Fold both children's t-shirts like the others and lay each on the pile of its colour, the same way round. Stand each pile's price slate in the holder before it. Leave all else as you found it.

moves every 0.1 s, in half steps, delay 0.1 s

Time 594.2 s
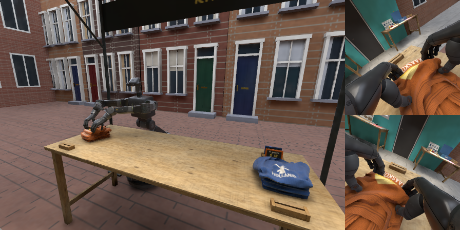C513 R304616609516596476449487415039t516524624i521578625m504578625r487573622l473575609e281574716 L327616591473596509570513570057t516489625i521417626m504416625r487419622l472418609e436568608

R503498506504500499500t499490500i500503500m500503500r500507500l500506500 L503500505505500497500t499504500i500496500m500497500r500494500l500494500
R503500508504500499500t500489500i500504500m500504500r500509500l500506500 L505500505t499506500i500495500m500496500r500493500l500493500
R505500509505500497500i500502500r500506500l500505500 L503500506503500496500t499507500i500495500m500495500r500493500l500497500
R505500507t500490500i500504500m499505500r500506500l501503500 L505500507502500498500t499509500i500496500m500495500r500494500l501498499
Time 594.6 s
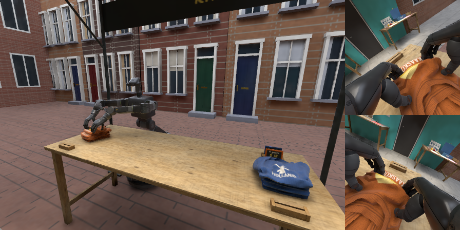C513 R304617610517596479449490415052t515514624i521581625m504582625r487581622l472581609e281573716 L327617592475596512571510570064t515491625i521413626m504412625r487412622l472411609e436567608

R505498505503500496500t500492500l501503500 L503500506504500499500t500509499i500496500m500495500r500494500l500496499
R505500507504500499500t500490500i500505500m499506500r500505500l500505500 L505500505505500497500t500510499i500496500m500495500r500494500
R505500507502500498500l499506500e500492498 L503500505t500510499i500495500m500494500r500493500l500496499
R505500507t500491500i500505500m500507500r501506500l499506499 L503498505t499509499m500495500l500497499
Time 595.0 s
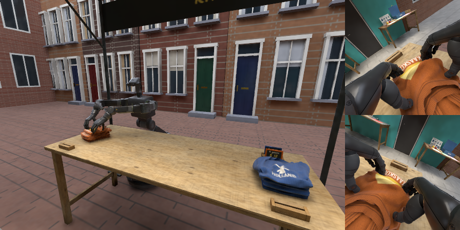C513 R305617611519596481449493414067t515505624i521586625m504588625r487587622l473588609e281572716 L328617592477596514571507570079t515501624i521408626m504406625r487404622l472407608e436567608

R503498506t500492499i500505500m500506500r501506500l500502500 L505500507t499509499i500496500m500494500r500494499l500496498
R505498507t500492499i500505500m500507500r501508500l500505498 L505498507
R505498507t499493499i500505500m500507500r500508499l500505498 L505500507t500507499i500496500m500494500r500495500l500496498
R505498507t499494500i500505500m500507500r500508499l500505498 L503498506r500500501
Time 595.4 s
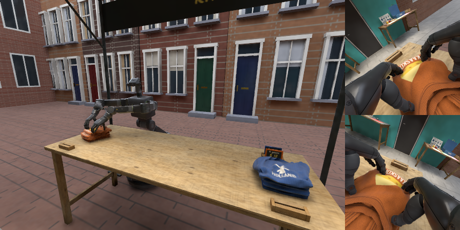C513 R306617612519596480449493415082t515497624i521592625m504595625r488595622l473592608e280572717 L329617593477596514571507571092t515508623i521403626m504400625r487398621l473405607e437567608

R505498507t499493499i500506500m500507499r500507499l500507497 L503498506t500505499i500496500m500495500r500500501l499494497
R505498507t500495500m501506500r500502500 L503498506
R505498507t500494499i500505500m501506499r500502501l500505498 L505500507t500504498i500497499m500496499r500498500l499495497
R505498507t500497500m501504500r500500501 L505498507t500503499
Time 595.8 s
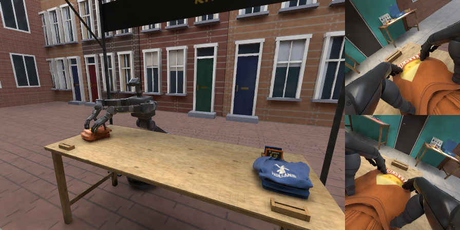C513 R307617613519596480449493415096t515489623i521600625m504604625r488602621l473599605e280572718 L329617594477596514571507570096t515512622i521398625m504394625r487397622l473402606e437567608

R505498507t500496499i500504500m500506500r500503500l500504498 L505498507t500504498i500496499m500496499r500497500l499494497
R505498507t500498499m500504500r500502500 L503498506t499503499m500500501
Rt501499499 L503498505t500501499m500501501r500498500
R503498505t500505502i500496501m500497501r500496500l500498501 Lt500498500m500503501l500498499
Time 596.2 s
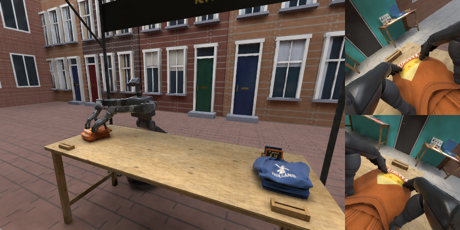C513 R307617614519596480449493415096t515487622i521603625m505608625r488604621l472602603e280572718 L330617595477596514571507570096t515514622i521395624m504393625r487394622l472397603e438567608

Rt500513504i500491501m500492501r500491500l500494503 L502498502t500497501m500502500
Ri500491501l500494503 Lt500495502
Rt500507502i500496500 Lt500494502
Rt500501500r500497500l500498501 Lt500494502
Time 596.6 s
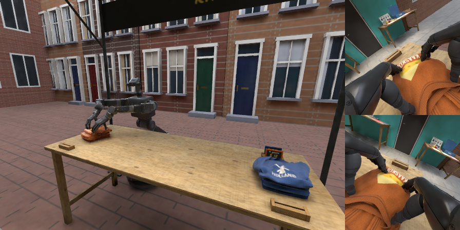C513 R308617614519596481449493415085t515497626i521594626m505601626r488596621l472596607e280572718 L330617595477596514571507570096t515508623i521395624m504394625r487394622l472396603e438567608

Rt500498500 Lt500496501
Rt500497500i500501500 Lt500498500
Rl500499500 Lt500500499
hold
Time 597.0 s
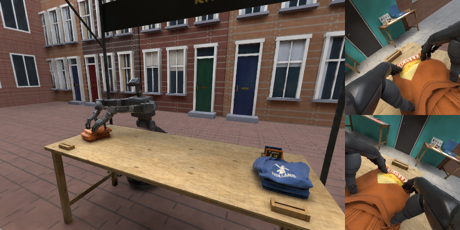C513 R308617614519596481449493415087t515496625i521595626m505601626r488594621l472595607e280572718 L330617595477596514571507570096t516507624i521395624m504394625r487394622l472396603e438567608

Rt500498500
Ri500500499r500499500
Rl500500501 Lt500499501
hold
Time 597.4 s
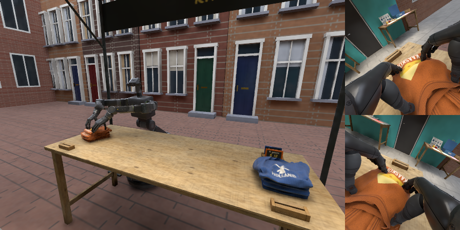C513 R308617614519596481449493415089t515494625i521595625m505601626r488594621l472595607e280572718 L330617595477596514571507570096t515507623i521395624m504394625r487394622l472396603e438567608

hold
hold
Rr500499500
hold
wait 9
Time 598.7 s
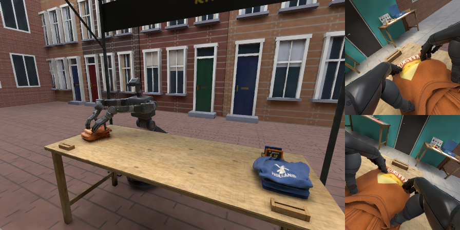C513 R308617614519596481449493415089t515494625i521595625m505601626r488593621l473593608e280572718 L330617595477596514571507570096t516507624i521395624m504394625r487394622l472396603e438567608

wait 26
Lt501500499
hold
Rt500499500 L502498502498500502500
R502496502495500503500t500498500i500503501m499501500r500503501l499505498 L500496502495500505500
R505494505491500507500t500497499i500507500m499502500r500508501l499508497 L502494502491500507500t500499501
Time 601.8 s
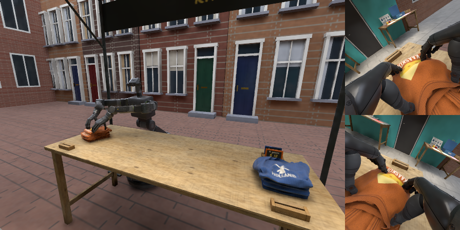C513 R308616614517596479449490415092t515493624i521598626m504601626r488595622l472595607e280572718 L330616595475596512571510570096t516507623i521395624m504394625r487394622l472396603e439567608

R509492511489500509500t500497499i500507500m500503500r500510500l500508496 L503492505489500509500
R510492514489500509500t500497499l500506497 L503492505489500509500
R510492514489500509500t500497499 L505492507488500510500t499499500e512500500
R510492514489500509500 L505492507488500510500t499500500
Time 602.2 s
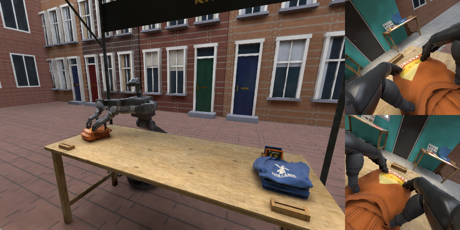C513 R309615616512595472450482416096t515491624i521602626m504603626r488604622l472601604e278573721 L330615595470595505570518569096t516507624i521395624m504395625r487394622l472396603e441568608

R508492513491500509500 L505492507491500509500
R509490511493500505500 L503492506493500505500
R505488507 L503486505
R503482505 L501482504
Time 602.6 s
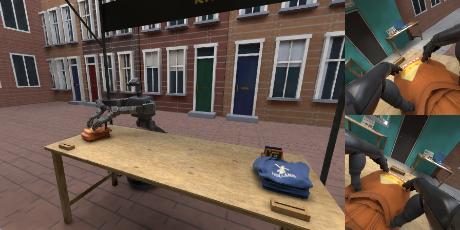C513 R310614618509594467450476417096t515489623i521601626m504603626r488604621l472602603e278573723 L331614596466594500569525568096t516506624i521395624m504395625r487394622l472396603e443568608

R502472502502500500500 L502474502502500498500
R500464500504500499500t500501500 L501464504t499504500
R498452498505500497500e505466495 L501450504505500497500
R497442495507500493500 L503442505507500493500t500503500
